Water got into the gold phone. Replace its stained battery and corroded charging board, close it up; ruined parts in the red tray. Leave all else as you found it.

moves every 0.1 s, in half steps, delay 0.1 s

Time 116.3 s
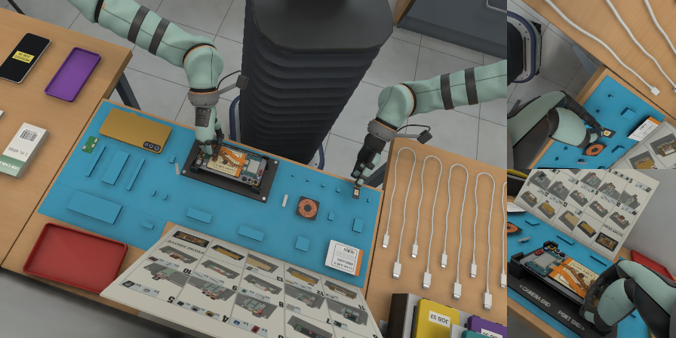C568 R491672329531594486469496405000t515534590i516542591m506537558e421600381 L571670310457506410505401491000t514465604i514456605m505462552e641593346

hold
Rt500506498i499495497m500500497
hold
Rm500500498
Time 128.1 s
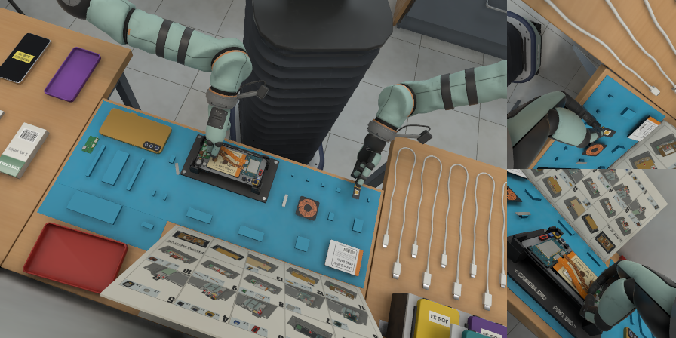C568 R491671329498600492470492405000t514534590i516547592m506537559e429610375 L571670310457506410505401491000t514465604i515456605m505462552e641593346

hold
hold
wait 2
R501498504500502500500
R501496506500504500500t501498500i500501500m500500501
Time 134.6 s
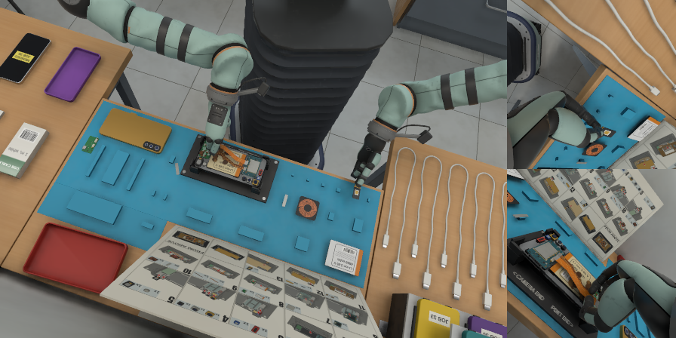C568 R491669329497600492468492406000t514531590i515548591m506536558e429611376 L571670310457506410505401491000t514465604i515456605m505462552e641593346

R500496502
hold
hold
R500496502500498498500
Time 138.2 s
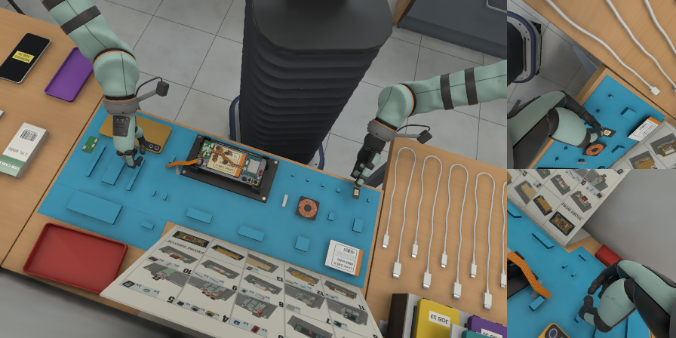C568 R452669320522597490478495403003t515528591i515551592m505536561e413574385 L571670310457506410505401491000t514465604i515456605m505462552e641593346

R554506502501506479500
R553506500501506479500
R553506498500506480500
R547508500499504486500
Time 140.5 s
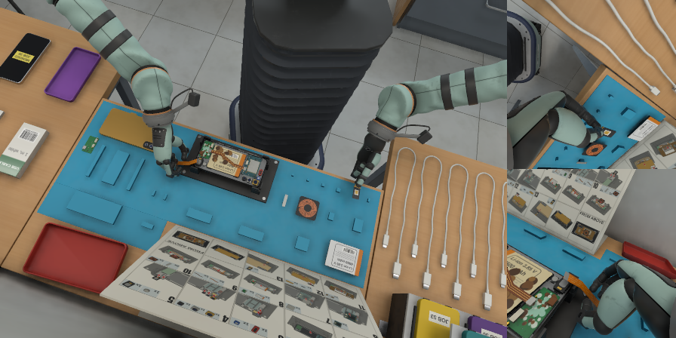C568 R471676319541590488471500404003t515528590i515551592m505536563e416590384 L571670310457506410505401491000t514465604i515456605m505462552e641593346

Ri501495500
Rt500502500i501495500
Rt500503500i500495499
Rt500503500i500496499
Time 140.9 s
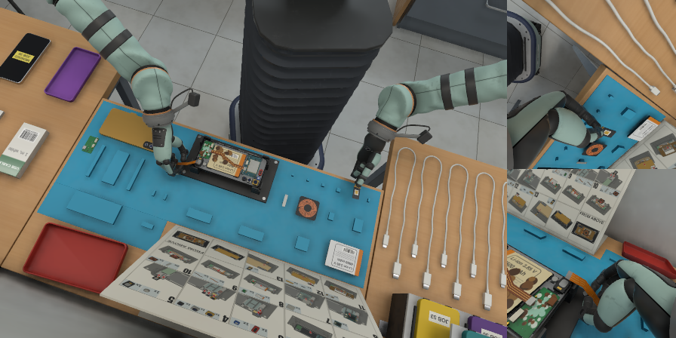C568 R471676319541590488471500404000t515530590i516546592m505536563e416590384 L571670310457506410505401491000t514465604i515456605m505462552e641593346

Rt500504500
Rt500504500
Rt500500499
Rt501501498i501497498m500500498
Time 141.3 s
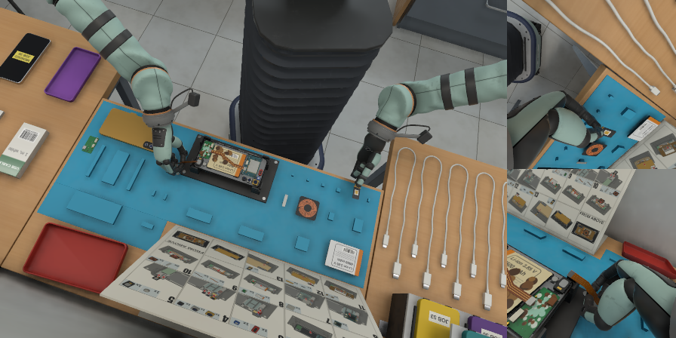C568 R471676319541590488471500404000t515533591i516544592m505536562e416590384 L571670310457506410505401491000t514465604i515456605m505462552e641593346

Rm500500497
Rt500503499i500497498
Rm500500497
Ri500498499m500500497
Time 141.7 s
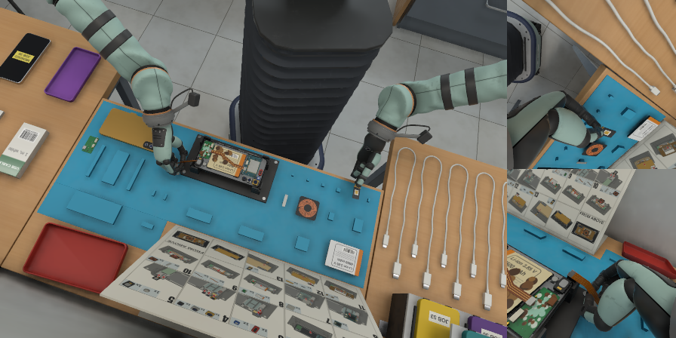C568 R471676319541590488471500404000t515533590i516542591m505536560e416590384 L571670310457506410505401491000t514465604i515456605m505462552e641593346

Rt500502499
Rm500500498
Rm500501498
hold
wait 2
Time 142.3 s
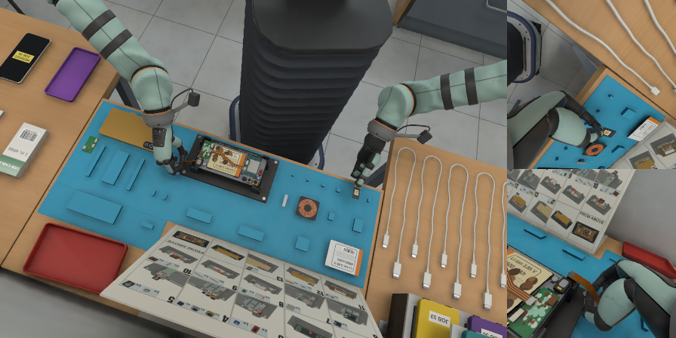C568 R471676319541590488471500404000t515533590i516542591m505537556e416590384 L571670310457506410505401491000t514465604i515456605m505462552e641593346

R503496503
hold
R501496504
R501496506
hold
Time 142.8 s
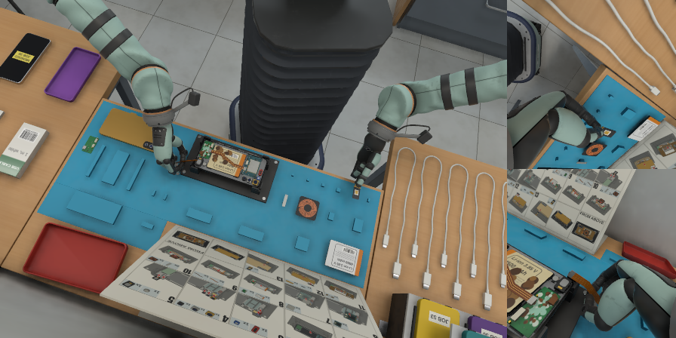C568 R471676320541590488471500404000t515533590i516542591m505537556e416590384 L571670310457506410505401491000t514465604i515456605m505462552e641593346

hold
R502498502
hold
hold
hold
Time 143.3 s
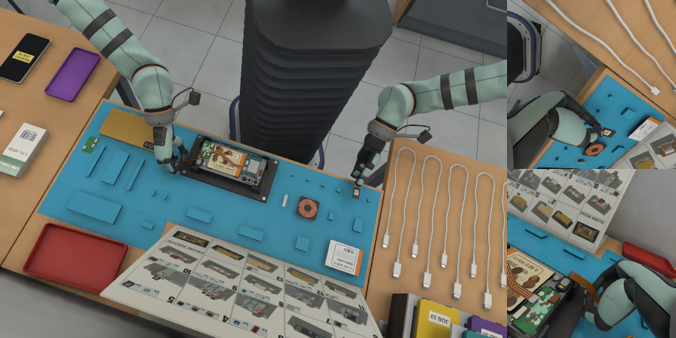C568 R471676320541590488471500404000t515533590i516542591m505537556e416590384 L571670310457506410505401491000t514465604i515456605m505462552e641593346

Rt500501500i500499500
Rt499500500i500499500
Rt500499500i500501500
Rt500498500i500502500
Rt501497500i500503500
Rt500497500i499503500
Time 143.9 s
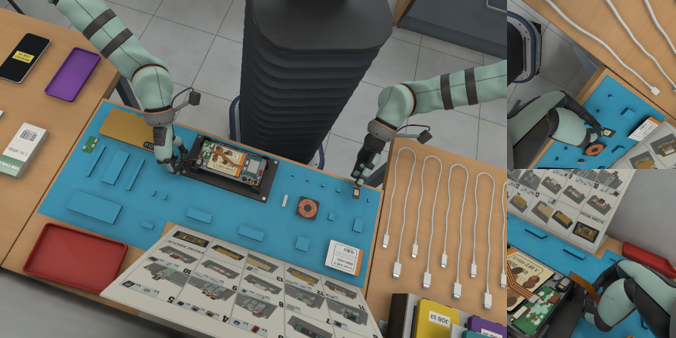C568 R471676320541590488471500404000t514532590i516544591m505537556e416590384 L571670310457506410505401491000t514465604i515456605m505462552e641593346

Rt500492500i499510500m500500502
Rt500494500i499509500
Ri499507500
Rm500500505
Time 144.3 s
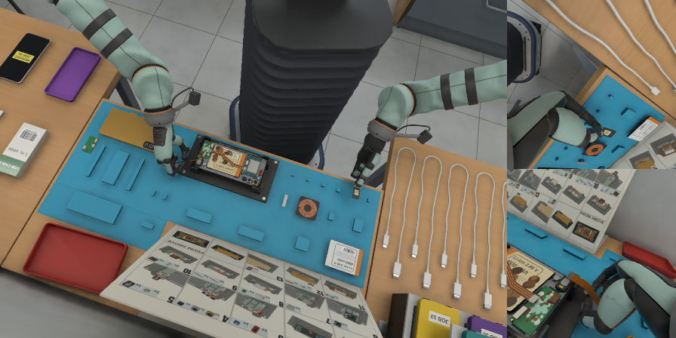C568 R471676320541590488471500404007t514525590i515553591m505537557e416590384 L571670310457506410505401491000t514465604i515456605m505462552e641593346

hold
hold
R500498500
Rm500500501
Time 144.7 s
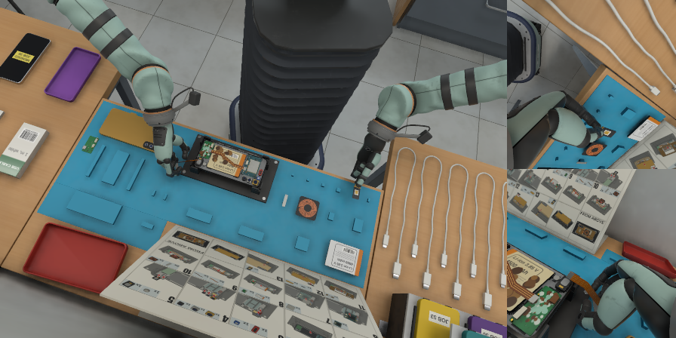C568 R471676320541590488471500404009t515524590i515555591m505537562e416590384 L571670310457506410505401491000t514465604i515456605m505462552e641593346

hold
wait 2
R502498502
hold
hold
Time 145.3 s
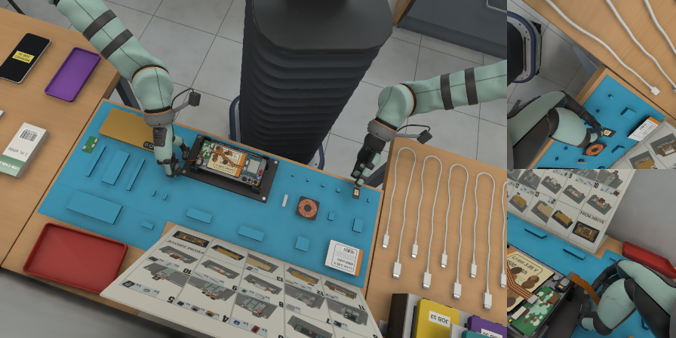C568 R471677319541590488471500404009t515524590i515555591m505537562e416590384 L571670310457506410505401491000t514465604i515456605m505462552e641593346

hold
R500496500
R498496500498498500500
R498496502498496500500
hold
R500496500500498500500
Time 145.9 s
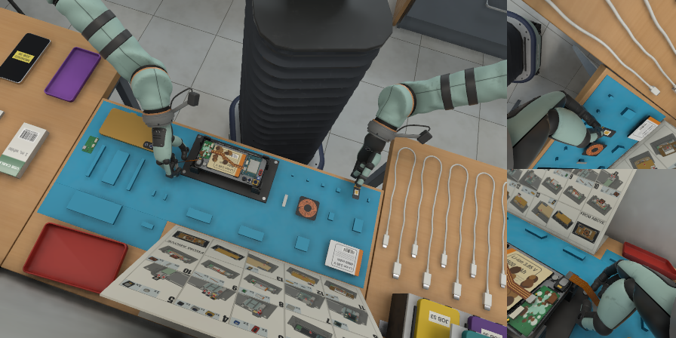C568 R470676319541590488473499404009t515524590i515555591m505537562e416590385 L571670310457506410505401491000t514465604i515456605m505462552e641593346

R498496500500496500500
hold
R500496502500498500500
R500496502500496500500
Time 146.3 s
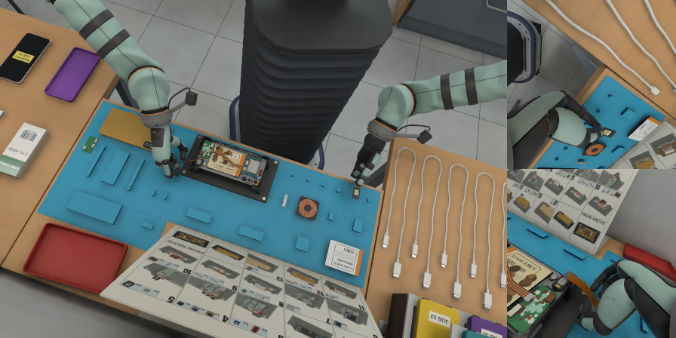C568 R470676319541590489475499403009t515524590i515555591m505537562e416589384 L571670310457506410505401491000t514465604i515456605m505462552e641593346

R498496500
R498496500500498500500
R500496502500496500500
hold
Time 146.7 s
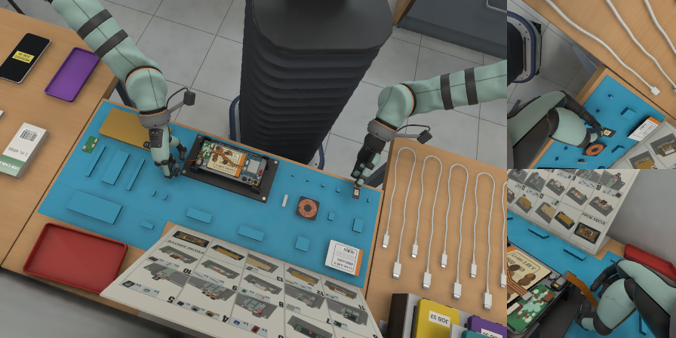C568 R470676319542590490477500403009t515524590i515555591m505537562e416588384 L571670310457506410505401491000t514465604i515456605m505462552e641593346

hold
Rt500502500i500497500
Rt500505500i501495500
hold
Ri501495500
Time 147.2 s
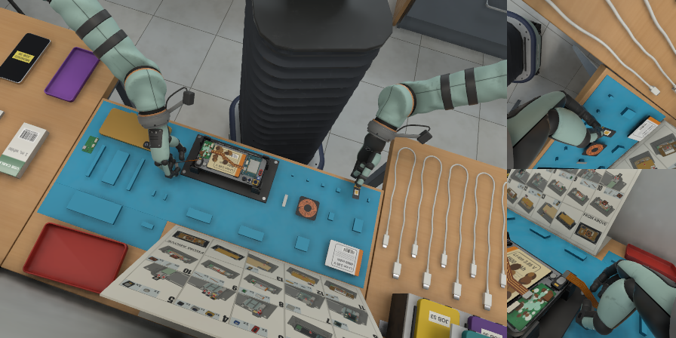C568 R470676319542590490478500402005t515527590i515552592m505537562e416588384 L571670310457506410505401491000t514465604i515456605m505462552e641593346

Ri500495500
Ri500495500
Rt500502500i500495500
Rt500503500i501495500
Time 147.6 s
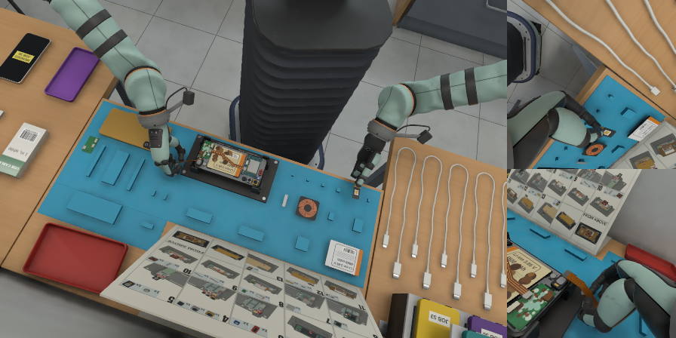C568 R470676319542590490478500402000t515529590i516546592m505537562e416588384 L571670310457506410505401491000t514465604i515456605m505462552e641593346

Rt500504500
Rt500504500
Rt500499500i500499499
Rt500501499i500497498m500500499
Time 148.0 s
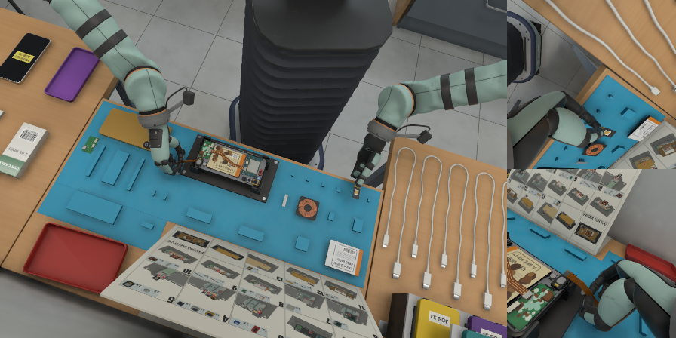C568 R470676319542590490478500402000t515532591i516543592m505537562e416588384 L571670310457506410505401491000t514465604i515456605m505462552e641593346

Rt500502498m500500497
Ri501497498
Rm500500497
Rm500500497
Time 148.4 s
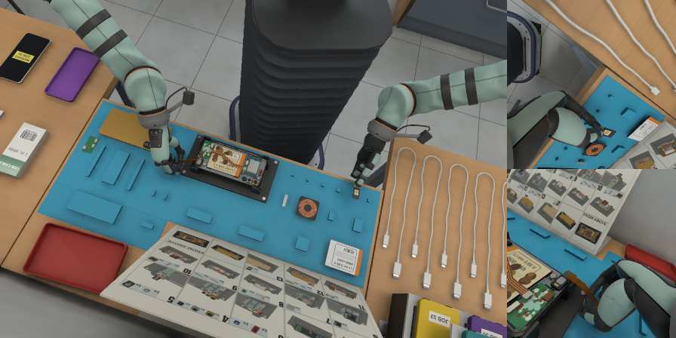C568 R470676319542590490478500402000t514532590i516542591m505537560e416588384 L571670310457506410505401491000t514465604i515456605m505462552e641593346

hold
Rm500500498
hold
hold
hold
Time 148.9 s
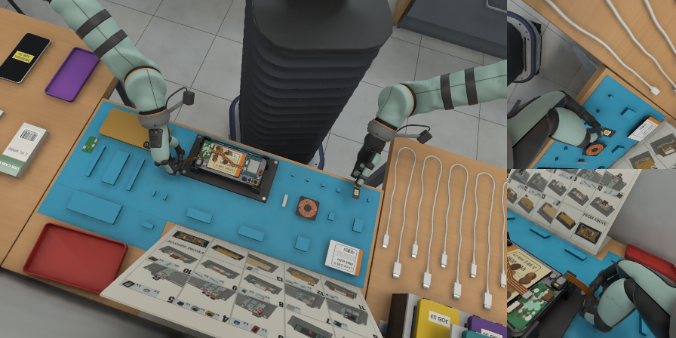C568 R470676319542590490478500402000t514532590i517542591m505537556e416588384 L571670310457506410505401491000t514465604i515456605m505462552e641593346

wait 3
R500490500
R496482499
R489474498
R485470495502500502500
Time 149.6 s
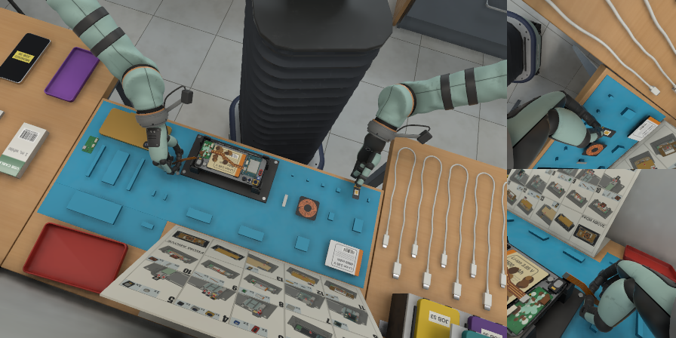C568 R468673319542590490478500402000t514532590i517542591m505537556e415585384 L571670310457506410505401491000t514465604i515456605m505462552e641593346

R485476495505502505500
R485486495510502510500
R483492496513502513500
R480496494518504516500t502503499m500500499
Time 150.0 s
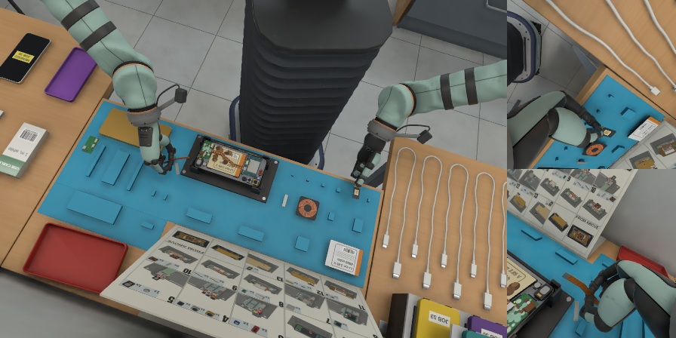C568 R464670317536593496476505403000t514532590i517542591m505537556e415579380 L571670310457506410505401491000t514465604i515456605m505462552e641593346

R480498494520504518500
R480496494521504520500
R478496495521504522500
R478496495521504520500
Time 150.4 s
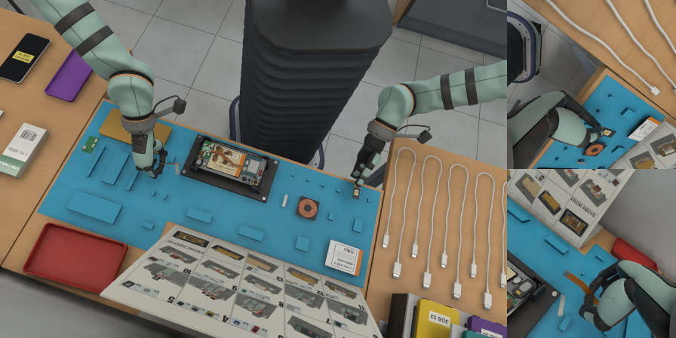C568 R458671316522597510472516406000t516533590i517542591m505537555e417575373 L571670310457506410505401491000t514465604i515456605m505462552e641593346

R480496494521504520500
R480498494521504520500
R478498493523504519500
R478496493523504519500
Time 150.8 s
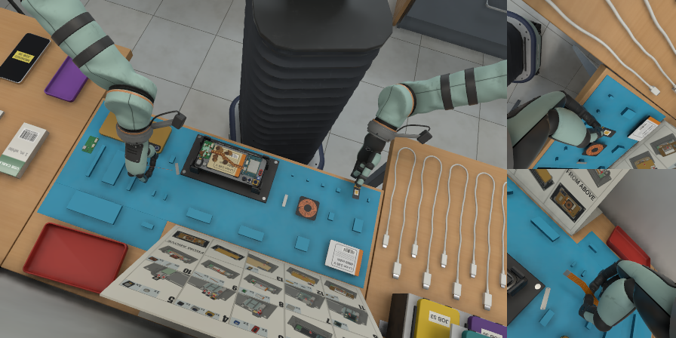C568 R454671315510597523466525409000t516533590i517542591m505537555e419574369 L571670310457506410505401491000t514465604i515456605m505462552e641593346

R480498494521504520500
R478500495519504520500e517504467
R472504496516502517500e516504472
R466510495513502511500
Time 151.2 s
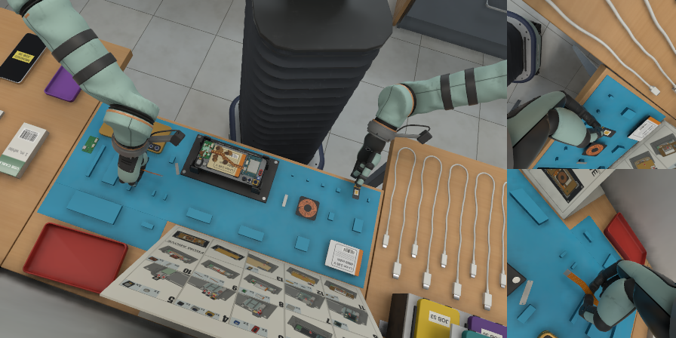C568 R447672313496592539459535416000t516533590i517542591m505537555e423575361 L571670310457506410505401491000t514465604i515456605m505462552e641593346

R463514498508502506500
R465516500
R471514500500500502500
R478510501
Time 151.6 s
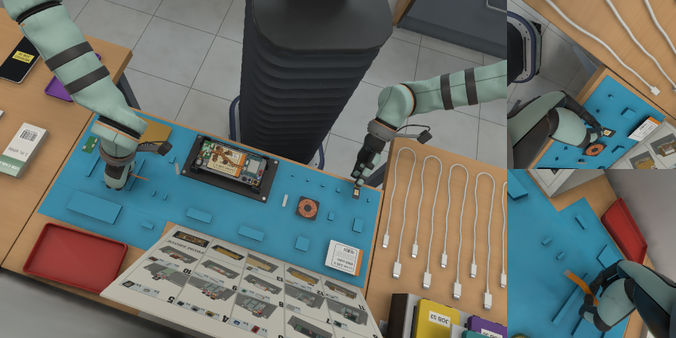C568 R439675313494590543457537417000t516533590i517542591m505537555e423577361 L571670310457506410505401491000t514465604i515456605m505462552e641593346

R488504503498500502500 L502498502
hold
R500496502
hold
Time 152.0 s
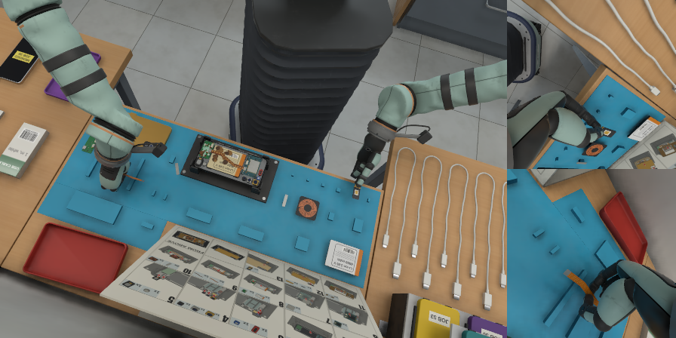C568 R437676313493590543457536417000t516533590i517542591m505537555e423577361 L572670310457506410505401491000t514465604i515456605m505462552e641593346

hold
hold
R502496502
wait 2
R500502502
R499508504
R499508504
R500506502
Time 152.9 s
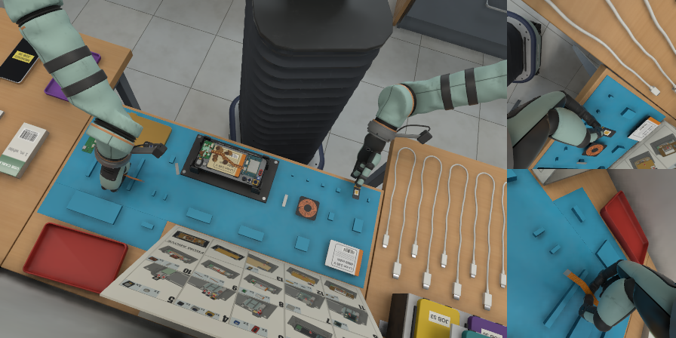C568 R437678313493590543457536417000t516533590i517542591m505537555e423578361 L571670310457506410505401491000t514465604i515456605m505462552e641593346

hold
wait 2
Rt500501500i500499500
Rt499500500i500499500
Rt500499500i500501500
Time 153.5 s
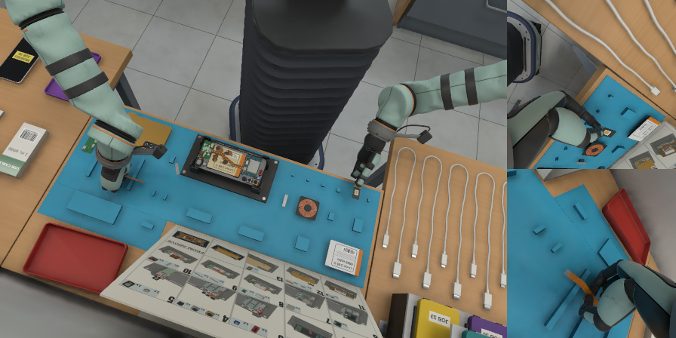C568 R437679313493590543457536417000t515532590i517542591m505537555e424579361 L571670310457506410505401491000t514465604i515456605m505462552e641593346

Rt500498500i500502500
Rt501498500i500503500
Rt501497500i500503500
Rt500496500i499507500m500500503
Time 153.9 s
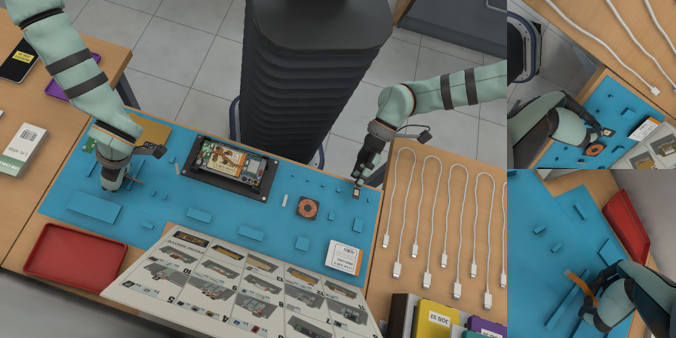C568 R437679313493590543457536417000t516530590i517544592m505537555e424579361 L571670310457506410505401491000t514465604i515456605m505462552e641593346

Rt499497500m500500505
Rt499499500m500500505
Ri499503500m500500504
R500496500
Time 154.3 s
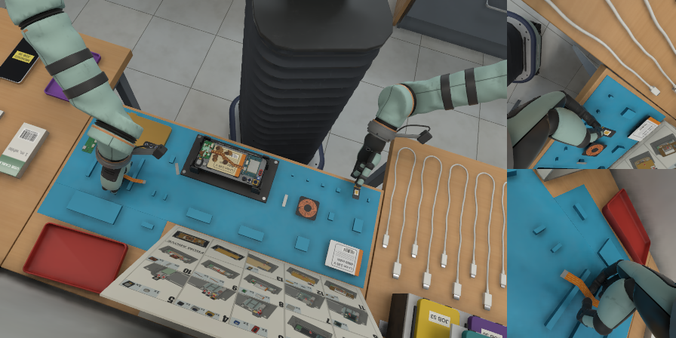C568 R437679313493590543457536417004t515527590i516550591m505537560e424579361 L571670310457506410505401491000t514465604i515456605m505462552e641593346

Ri499502500
R502494500i499500500
R500494498
R499494496
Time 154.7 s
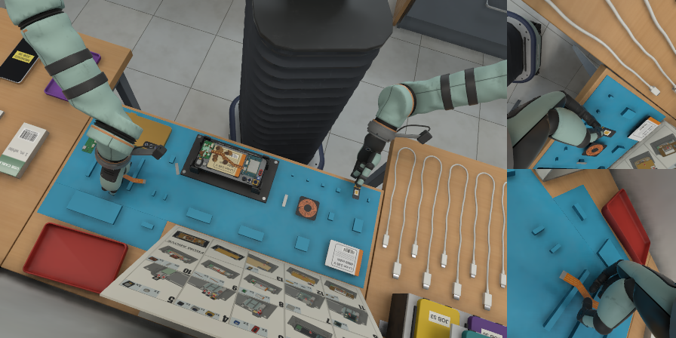C568 R437679312493590543457536417004t515527590i515552591m505537562e424578361 L571670310457506410505401491000t514465604i515456605m505462552e641593346

R501494496
R499494496
R499494496
R499494496
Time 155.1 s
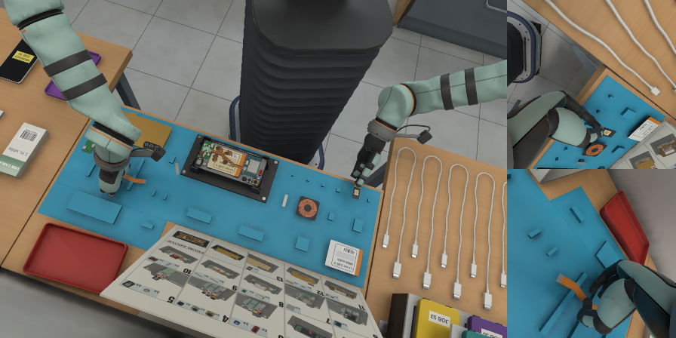C568 R436678311493590543457536417004t515527590i515552591m505537562e424578360 L571670310457506410505401491000t514465604i515456605m505462552e641593346

R500492498
hold
hold
R502496502
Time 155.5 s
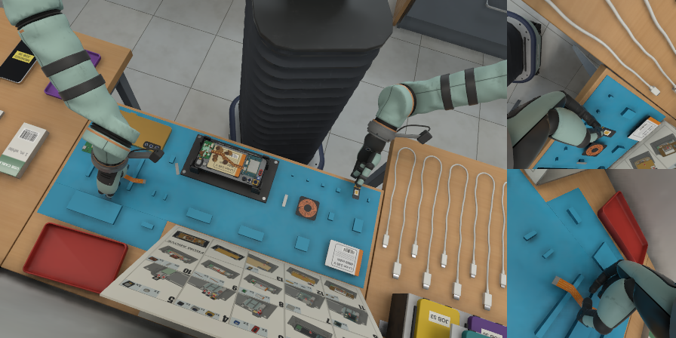C568 R436677310493590543457536417004t515527590i515552591m505537562e424578360 L571670310457506410505401491000t514465604i515456605m505462552e641593346

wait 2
R502484502t500501500i500499500
R502472502498500498500t500504498i501496498m500500499
R507472505493498497500t500501500i500499500m500500501
R514476507488496494500t500505498i501496498m500500499
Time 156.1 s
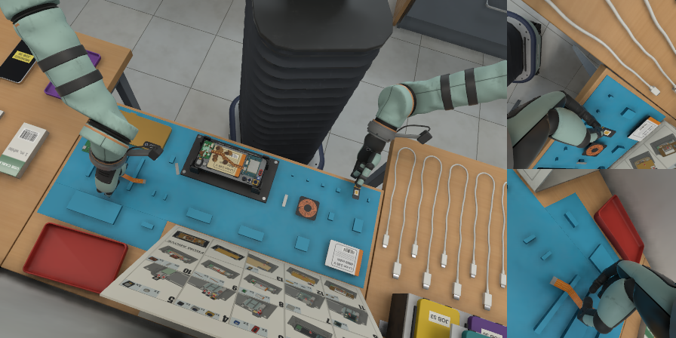C568 R437674310494591540458534416001t515530589i515549591m505537562e423575362 L571670310457506410505401491000t514465604i515456605m505462552e641593346

R521476510482494492500t500499501i500500501m500500501
R527474512477492489500t500501500i500498500m500500499
R534472515474490485500t500498501i500502501m500500501
R540472515472492484500i500501501
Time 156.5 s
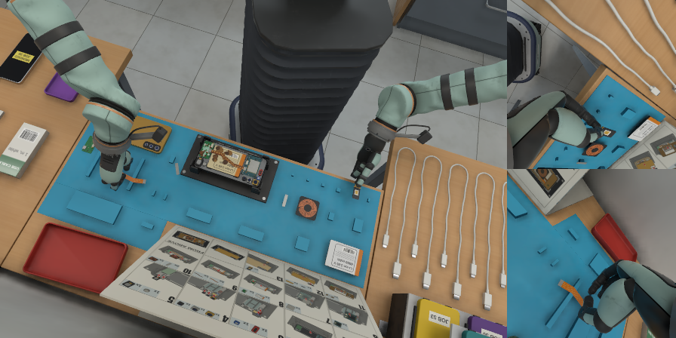C568 R443669312499597525466523409000t515530590i515549591m505537562e419571369 L571670310457506410505401491000t514465604i515456605m505462552e641593346

R556480522472494484500
R574488528473496481500
R585494530477498479500
R589498533479500480500e499532506
